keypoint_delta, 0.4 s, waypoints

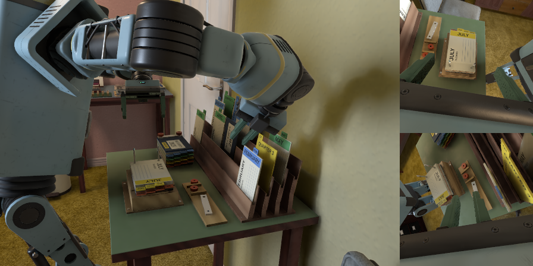R 107 249 733, -41 78 48, 89 46 2, 24. L -173 245 935, 15 67 -73, -98 0 -20, 110. Base. Camera 470, 1 31 95, 100 -2 0

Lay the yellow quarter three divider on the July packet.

R522463551542555425549531438 L500500500500500500500500500 B500500500
